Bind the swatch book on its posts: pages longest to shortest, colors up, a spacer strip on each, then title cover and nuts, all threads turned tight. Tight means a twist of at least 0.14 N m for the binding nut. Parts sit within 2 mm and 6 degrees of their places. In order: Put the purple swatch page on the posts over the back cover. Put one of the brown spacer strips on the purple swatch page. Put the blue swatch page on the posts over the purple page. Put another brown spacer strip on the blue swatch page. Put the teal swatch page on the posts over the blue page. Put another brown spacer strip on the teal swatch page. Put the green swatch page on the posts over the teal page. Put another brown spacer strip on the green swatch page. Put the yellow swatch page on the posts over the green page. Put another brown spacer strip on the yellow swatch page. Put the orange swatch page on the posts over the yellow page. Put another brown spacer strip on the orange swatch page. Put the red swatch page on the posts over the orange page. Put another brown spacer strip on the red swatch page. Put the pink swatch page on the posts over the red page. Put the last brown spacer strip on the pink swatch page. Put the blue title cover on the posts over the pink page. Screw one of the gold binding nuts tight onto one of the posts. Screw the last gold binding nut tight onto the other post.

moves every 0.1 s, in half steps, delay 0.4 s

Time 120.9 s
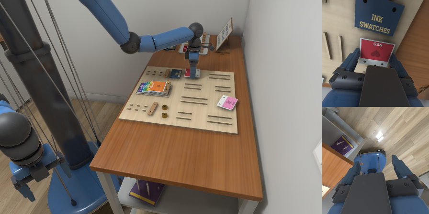C539 R412634333500600500425500434094e354598384 L533647505500600500516500599089e457592481

L423484440500504502500
L423494440500504502500
L425498442
L425500442498502502500
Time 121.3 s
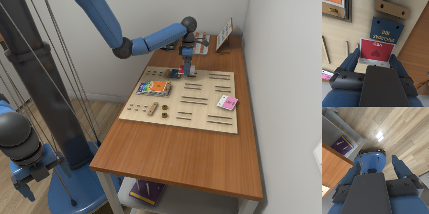C539 R411634333500600500425500434094e354598384 L521638495501600500518500598089e445597476

L425502442498504502500
L430504447
L439504453500502500500
L458506468
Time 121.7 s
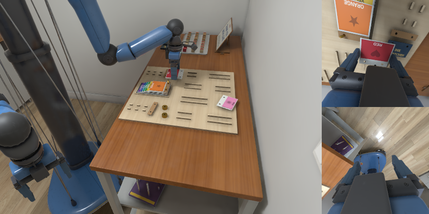C539 R412634333500600500425500434094e354598384 L505637482500600500520500598089e429601471

L477506484498502500500
L491506493
hold
hold
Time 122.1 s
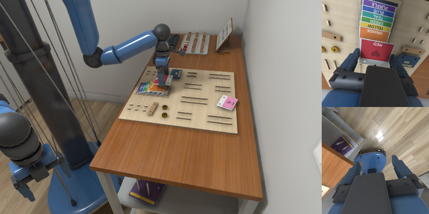C539 R411634333500600500425500434094e354598384 L492638472500600501522499598089e415601470

hold
hold
L500500498
L500504500
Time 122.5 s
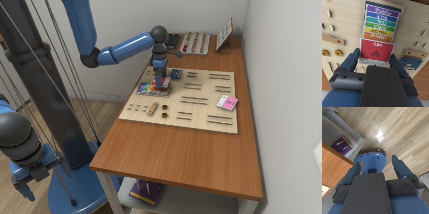C539 R412634333500600500425500434094e354598384 L491638471500600500523500597089e414601470

L500506500
L500508500
L500510500
L498510500
L498510500
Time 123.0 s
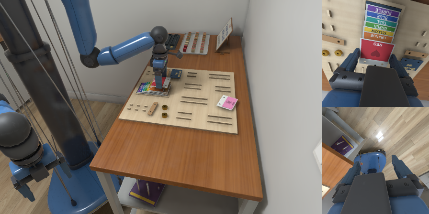C539 R411634333500600500425500434094e354598384 L491639471500600500523500597089e414601470

L500510500
L500510500
L500510500
L500510500
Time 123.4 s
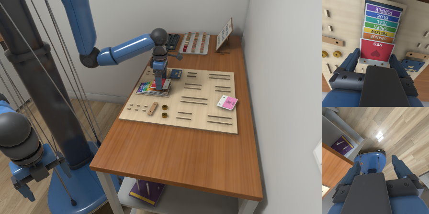C539 R411634333500600500425500434094e354598384 L491642471500600500523500597089e413601470

L500508500
L500506500500500500510
hold
hold
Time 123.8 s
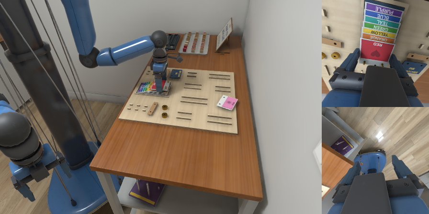C539 R412634333500600500425500434094e354598384 L491644471500600500523500597089e413601470

hold
hold
hold
hold
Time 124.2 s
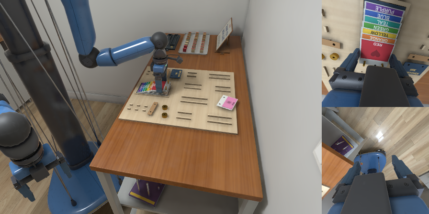C539 R411634333500600500425500434094e354598384 L491645471500600500523500597094e413601470

hold
L500496500
L500490500
L500478500
L500470502
L502470512
L504474524
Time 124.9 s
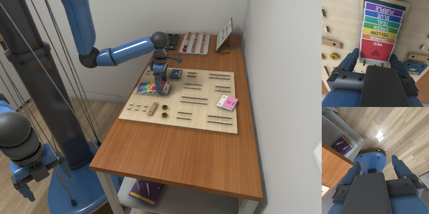C539 R412634333500600500425500434094e354598384 L491644471500600500523500597094e413601470

L508484549
L514494573
L520498592
L519500602502500500500
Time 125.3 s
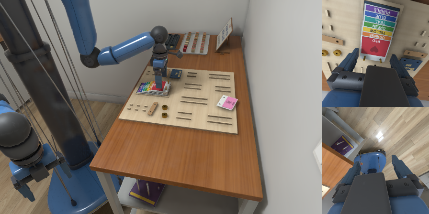C539 R411634333500600500425500434094e354598384 L491638473500600500523500597094e415601470

L519502600
L518504592
L514514571
L510524545
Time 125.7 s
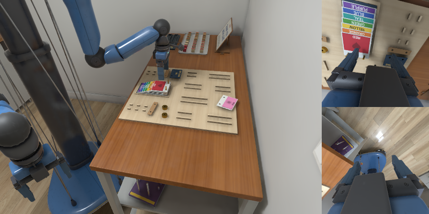C539 R411634333500600500425500434094e354598384 L495637492500600499523501597094e421601471

L504528524
L501528508
L500522500
L500512498
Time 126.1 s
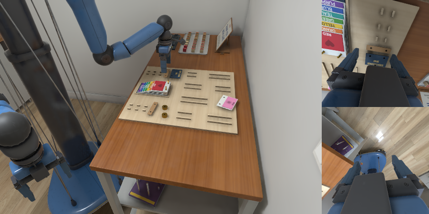C539 R412634333500600500425500434094e354598384 L498640508500600500523500597094e428601474

L500504500
hold
hold
L500506500
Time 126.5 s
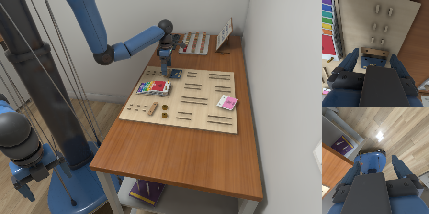C539 R411634333500600500425500434094e354598384 L498645509500600500523500597094e427601474

L500514500
L498520500
L498520500500500500496
L500514500
L502506500
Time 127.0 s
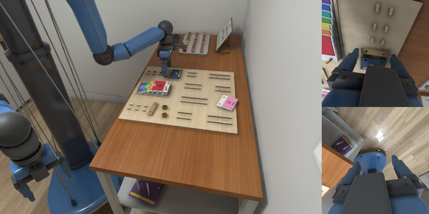C539 R411634333500600500425500434094e354598384 L498646509500600500523500597094e427601474

L500502500500500500496
L500500500500500500496
hold
L500500500500500500496
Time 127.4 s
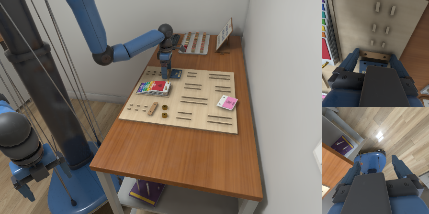C539 R411634333500600500425500434094e354598384 L498649509500600500523500597090e427601474

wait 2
L498496500
L500490498
L501474492
L501458480
L499452458
L498456438
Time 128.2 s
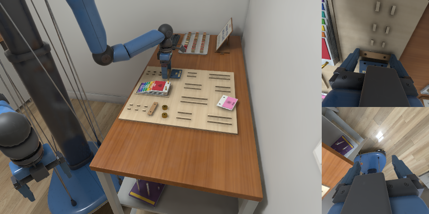C539 R412634333500600500425500434094e354598384 L498649509500600500523500597089e427601474

L497470423
L498484415
L499494411
L499498411
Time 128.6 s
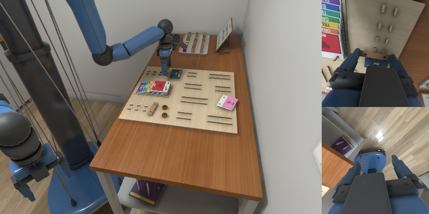C539 R412634333500600500425500434094e354598384 L498640502500600501523499597089e425601472

L499502419
L499504431
L500506451
L499506472
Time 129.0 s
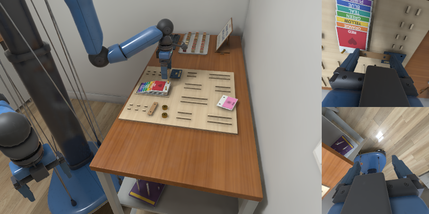C539 R411634333500600500425500434094e354598384 L498637483500600501523499597089e422601470

L500504488
hold
L500502500
hold
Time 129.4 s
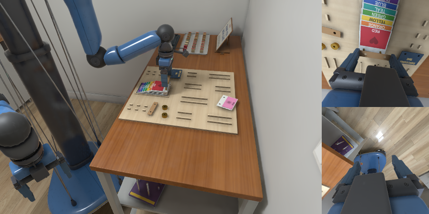C539 R411634333500600500425500434094e354598384 L498638470500600501523499597089e421601470

L500500500
hold
hold
L500502500
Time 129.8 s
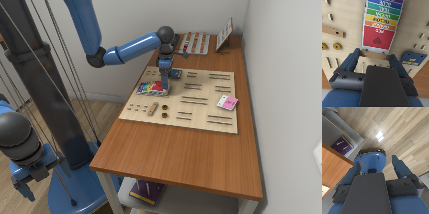C539 R412634333500600500425500434094e354598384 L498639469500600500523500597089e421601470

L500504500
L500508500
L500510500
L500510500
L500510500
L498510500
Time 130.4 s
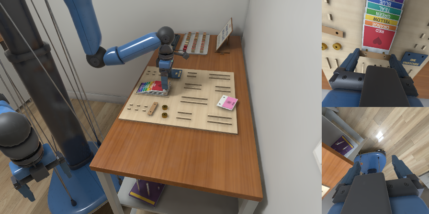C539 R411634333500600500425500434094e354598384 L498639469500600500523500597089e421601470

L498510500
L500510502
L500510502500500500510
L500506500
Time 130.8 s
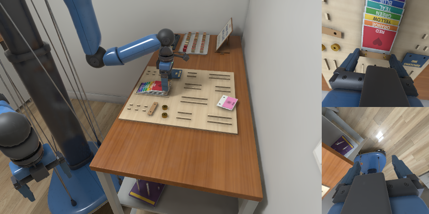C539 R412634333500600500425500434094e354598384 L498642469500600500523500597089e420601470

hold
hold
hold
hold
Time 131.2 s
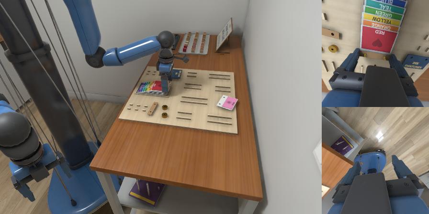C539 R411634333500600500425500434094e354598384 L498644469500600500523500597089e420601470

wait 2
L500496500
L500490500
L500480500
L502472500500504500500
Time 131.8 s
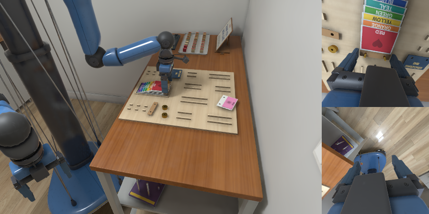C539 R411634333500600500425500434094e354598384 L498644469500600500523500597094e420601470

L510472496500516500500
L521476490500530500500
L538486484500554500500
L549496478500576500500
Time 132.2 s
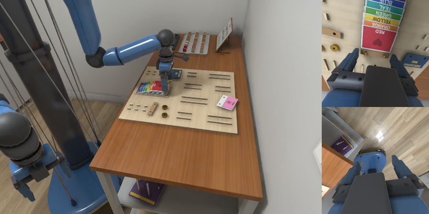C539 R411634333500600500425500434094e354598384 L498640469500600500524500597094e421601470

L558500472500588500500
L562500471500592500500
L562498471500594500500
L562498473500596500500
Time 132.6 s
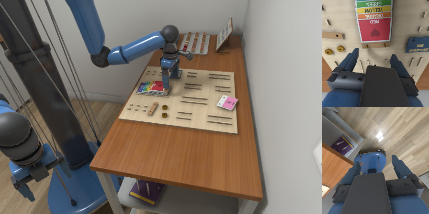C539 R411634333500600500425500434094e354598384 L506637466500600500559500580094e429601469

L562498471498596500500
L562500471498596500500
L562500471500596500500
L562498471500596498500
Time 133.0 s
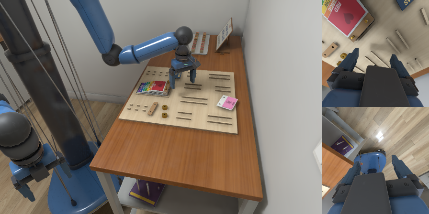C539 R412634333500600500425500434094e354598384 L520637460500600500598500521094e443598467

L562500471500596498500
L562502473500596500500
L562504471500596500500
L562508471500596498500
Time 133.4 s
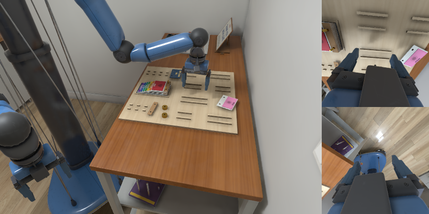C539 R412634333500600500425500434094e354598384 L533637453500600500587500451094e456593464

L562512471500596498500
L562514473500594500500
L560514474500590500500
L555514475498584500500
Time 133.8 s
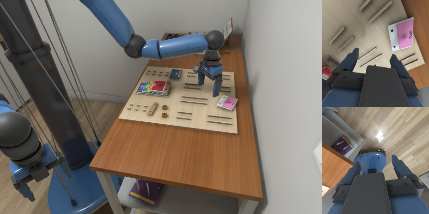C539 R412634333500600500425500434094e354598384 L547638447500600500532500405094e469585461

L539514481498564498500
L525514490500542498500
L511512494500522500500
L504508497
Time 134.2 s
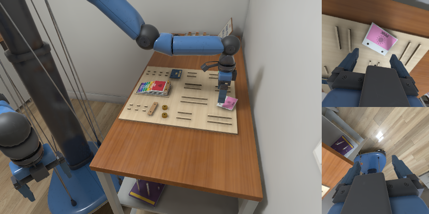C539 R412634333500600500425500434094e354598384 L561642441499600500465500407094e483573457

hold
hold
L500500502
hold
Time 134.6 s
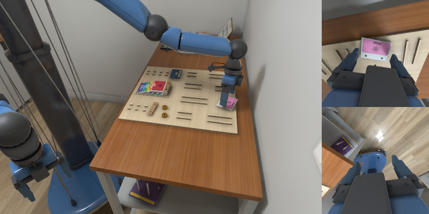C539 R412634333500600500425500434094e354598384 L564644440499600500446500416094e488567455

L500500500
hold
L500500500
L500506502
L500512502
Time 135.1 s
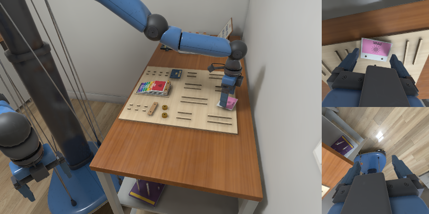C539 R412634333500600500425500434094e354598384 L564645440500600500447500415094e488567456

L500518502
L500518500500500498496
L498514500
L498508500
L500502500500500500496
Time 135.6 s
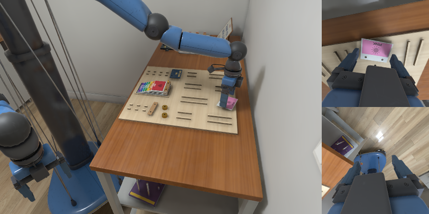C539 R412634333500600500425500434094e354598384 L564647440500600500447500415094e490565455

hold
L500500500500500500496
hold
L500500500500500500505
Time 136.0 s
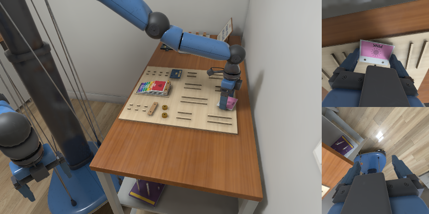C539 R412634333500600500425500434094e354598384 L564650440500600500447500415090e490564455

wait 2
L500496500
L498488502500496500500
L489474506500484500500
L475460510500468502500
L460454517500448502500
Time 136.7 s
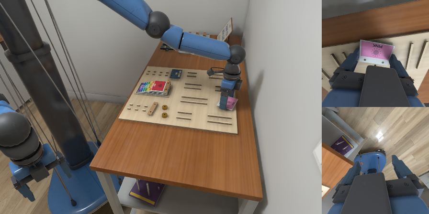C539 R412634333500600500425500434094e354598384 L564649440500600500447500415089e490564455

L447456523500430500500
L438470527500414500500
L432482530500406502500
L430492530500402502500
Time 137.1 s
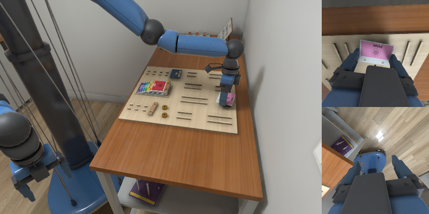C539 R412634333500600500425500434094e354598384 L560642442500600500468500405089e481575458

L430498530500400502500
L428502532500400502500
L428502532500402500500
L430500530500402500500
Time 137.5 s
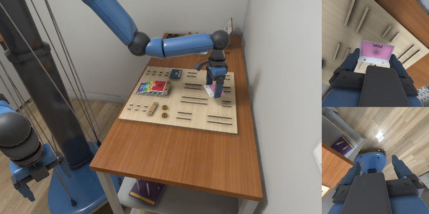C539 R411634333500600500425500434094e354598384 L545637448500600500535500406089e467587462

L430500530500402502500
L430500530500402502500
L430500530500402500500
L430500530500402500500
